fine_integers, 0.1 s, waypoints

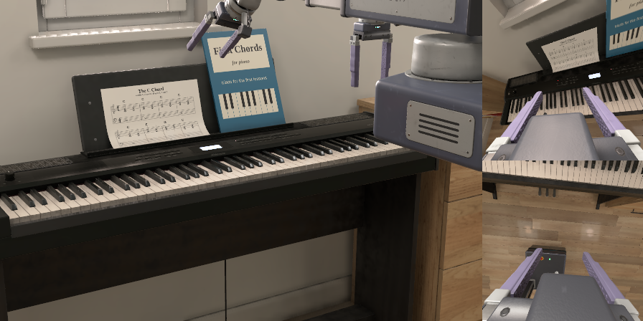R 636 -161 996, 0 0 -100, 0 -100 0, 80. L 872 149 1066, 68 19 -71, 0 -96 -26, 80. Camera -781 1045 1327, 82 -49 -28, -51 -86 0
63567,-16149,99635,31413,-3,6,8000,87249,14886,106605,-26913,1436,-10574,8000

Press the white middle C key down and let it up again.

63536,-16227,98371,31412,-4,17,8000,87247,14853,105344,-26995,1376,-10556,8000
